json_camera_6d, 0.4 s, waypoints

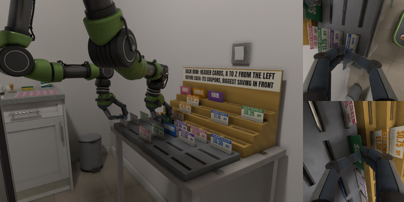R 58 84 959, 39 74 55, 77 -59 24, 0, tips 0 9 136, 12 21 146, -12 20 147. L -147 86 963, 54 78 30, -68 62 -40, 0, tips 0 -8 136, 12 -21 146, -12 -21 146. Base. Camera 305, -1 -98 -20
{"right": {"position": [0.058, 0.084, 0.959], "rotation": [-0.505, -0.330, 0.798, 0.770, -0.591, 0.243], "gripper": 0.000, "thumb": [0.000, 0.009, 0.136], "index": [0.012, 0.021, 0.146], "middle": [-0.012, 0.020, 0.147]}, "left": {"position": [-0.147, 0.086, 0.963], "rotation": [0.498, -0.013, -0.867, -0.676, 0.621, -0.397], "gripper": 0.000, "thumb": [0.000, -0.008, 0.136], "index": [0.012, -0.021, 0.146], "middle": [-0.012, -0.021, 0.146]}, "base": [0.000, 0.000, 0.000]}

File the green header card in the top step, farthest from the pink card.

{"right": {"position": [0.062, 0.042, 0.949], "rotation": [-0.507, -0.330, 0.796, 0.767, -0.593, 0.243], "gripper": 0.000, "thumb": [0.000, 0.008, 0.134], "index": [0.012, 0.015, 0.145], "middle": [-0.012, 0.014, 0.145]}, "left": {"position": [-0.143, 0.044, 0.953], "rotation": [0.503, -0.006, -0.864, -0.674, 0.623, -0.397], "gripper": 0.000, "thumb": [0.000, -0.009, 0.136], "index": [0.012, -0.019, 0.146], "middle": [-0.012, -0.019, 0.146]}, "base": [0.000, 0.000, 0.000]}
